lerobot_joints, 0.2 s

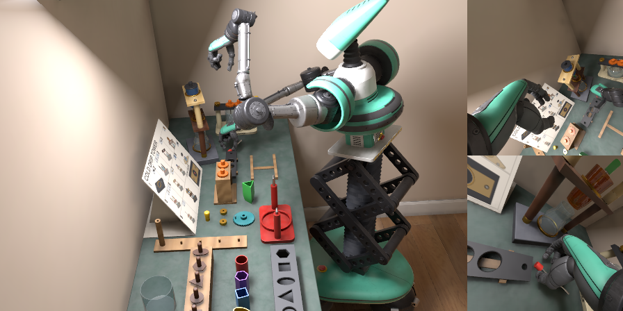R joints 75 -3 -89 66 33 -63 64, 548 168 31, 2 0 -100, 96 30 2, 17, tips 15 24 124, 16 69 125, 6 44 74, -10 40 66, -21 39 60. L joints 118 67 -55 108 85 -115 44, 412 315 504, 0 1 -100, -99 -15 0, 32, tips 15 -23 124, 24 -70 125, 6 -70 125, -10 -41 66, -21 -39 60. Torso joints 232. Base. Camera -701 1622 1226, 54 -64 -54, -79 -60 -8
{"right_j1.pos": 74.6, "right_j2.pos": -3.4, "right_j3.pos": -88.8, "right_j4.pos": 66.4, "right_j5.pos": 33.3, "right_j6.pos": -63.2, "right_j7.pos": 63.8, "right_grip.pos": 18, "right_thumb_x.pos": 15.1, "right_thumb_y.pos": 24.2, "right_thumb_z.pos": 124.3, "right_index_x.pos": 15.6, "right_index_y.pos": 69.2, "right_index_z.pos": 125.3, "right_middle_x.pos": 6.3, "right_middle_y.pos": 43.7, "right_middle_z.pos": 74.5, "right_ring_x.pos": -9.6, "right_ring_y.pos": 39.9, "right_ring_z.pos": 66.3, "right_little_x.pos": -20.8, "right_little_y.pos": 38.7, "right_little_z.pos": 59.5, "left_j1.pos": 118.1, "left_j2.pos": 67.2, "left_j3.pos": -54.5, "left_j4.pos": 108.2, "left_j5.pos": 85.2, "left_j6.pos": -114.6, "left_j7.pos": 43.8, "left_grip.pos": 34, "left_thumb_x.pos": 15.0, "left_thumb_y.pos": -23.1, "left_thumb_z.pos": 124.1, "left_index_x.pos": 23.9, "left_index_y.pos": -70.4, "left_index_z.pos": 125.4, "left_middle_x.pos": 6.2, "left_middle_y.pos": -70.4, "left_middle_z.pos": 125.1, "left_ring_x.pos": -9.6, "left_ring_y.pos": -40.5, "left_ring_z.pos": 66.0, "left_little_x.pos": -21.4, "left_little_y.pos": -38.7, "left_little_z.pos": 60.1, "t1.pos": 231.7, "forward.pos": 0.0, "left.pos": 0.0, "turn_left.pos": 0.0}

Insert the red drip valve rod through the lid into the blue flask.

{"right_j1.pos": 74.4, "right_j2.pos": -3.5, "right_j3.pos": -88.9, "right_j4.pos": 66.0, "right_j5.pos": 33.1, "right_j6.pos": -62.9, "right_j7.pos": 63.9, "right_grip.pos": 18, "right_thumb_x.pos": 15.2, "right_thumb_y.pos": 25.0, "right_thumb_z.pos": 124.5, "right_index_x.pos": 15.5, "right_index_y.pos": 69.3, "right_index_z.pos": 125.3, "right_middle_x.pos": 6.0, "right_middle_y.pos": 43.7, "right_middle_z.pos": 74.8, "right_ring_x.pos": -9.7, "right_ring_y.pos": 40.0, "right_ring_z.pos": 66.5, "right_little_x.pos": -21.3, "right_little_y.pos": 38.8, "right_little_z.pos": 59.4, "left_j1.pos": 118.1, "left_j2.pos": 67.2, "left_j3.pos": -54.5, "left_j4.pos": 108.2, "left_j5.pos": 85.2, "left_j6.pos": -114.6, "left_j7.pos": 43.8, "left_grip.pos": 33, "left_thumb_x.pos": 15.2, "left_thumb_y.pos": -23.1, "left_thumb_z.pos": 124.1, "left_index_x.pos": 23.8, "left_index_y.pos": -70.5, "left_index_z.pos": 125.3, "left_middle_x.pos": 6.2, "left_middle_y.pos": -70.4, "left_middle_z.pos": 125.1, "left_ring_x.pos": -9.7, "left_ring_y.pos": -40.6, "left_ring_z.pos": 66.1, "left_little_x.pos": -21.2, "left_little_y.pos": -38.6, "left_little_z.pos": 60.0, "t1.pos": 231.6, "forward.pos": -0.2, "left.pos": 0.1, "turn_left.pos": 0.0}
